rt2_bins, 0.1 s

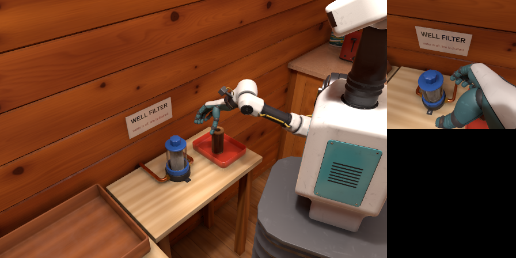R 459 -294 263, 25 46 -85, 88 -47 0, 80, tips 15 0 125, 21 95 126, 4 94 126, -13 95 122, -27 92 108. Base. Camera 59 612 956, 36 -73 -58, -91 -42 -4

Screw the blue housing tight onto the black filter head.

0 127 128 128 129 127 128 43 128 128 128 128 128 128 128 128 128 128 128 128 128 128 128 128 128 128
